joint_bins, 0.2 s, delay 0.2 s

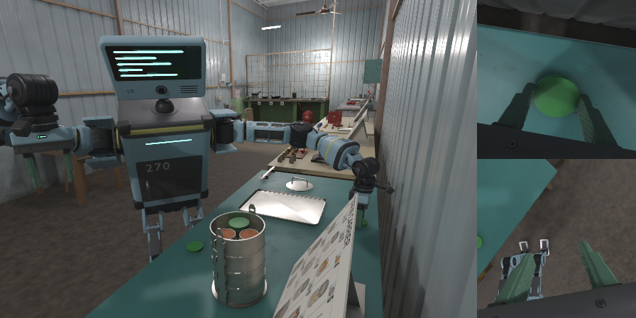R joints 145 54 -93 102 110 -105 42, 468 -299 324, 4 1 -100, 13 -99 0, 57. L joints 112 69 -104 58 -82 75 -152, 492 642 24, -1 1 -100, 64 -77 -1, 55. Torso joints 415. Base. Camera 1176 -74 534, -91 32 -28, 34 94 -3

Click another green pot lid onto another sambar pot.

128 128 128 128 128 128 128 133 146 128 126 145 125 142 144 92 128 128 128 128
